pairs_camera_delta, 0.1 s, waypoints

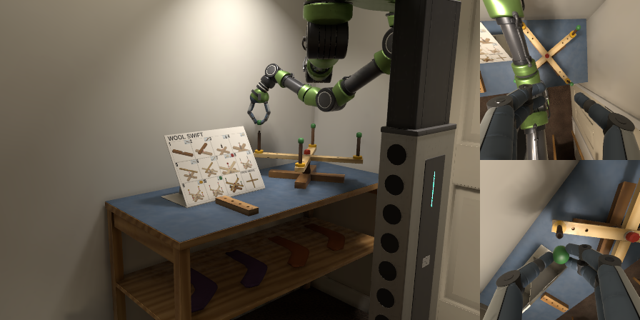R 92 -189 2146, 0 98 21, 100 1 -5, 16, tips 0 -17 145, 12 17 146, -12 14 146. L 394 -480 1952, 4 91 41, 86 -24 45, 43, tips 0 31 145, 12 -30 147, -12 -30 147. Base. Camera 1351, 0 -98 -21

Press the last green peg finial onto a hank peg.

R: position x=-1 y=+6 z=+12 rotation rx=+0.3 ry=+2.5 rz=+0.8 grip=-14 thumb thumb_x=+0 thumb_y=+9 thumb_z=-3 index index_x=+0 index_y=-8 index_z=-3 middle middle_x=+0 middle_y=-7 middle_z=-3 | L: position x=-1 y=+1 z=-1 rotation rx=-0.4 ry=+0.0 rz=+0.0 grip=-1 thumb thumb_x=+0 thumb_y=+0 thumb_z=+0 index index_x=+0 index_y=+0 index_z=+0 middle middle_x=+0 middle_y=+0 middle_z=+0 | base forward=+0 left=+0 turn_left=+0.0
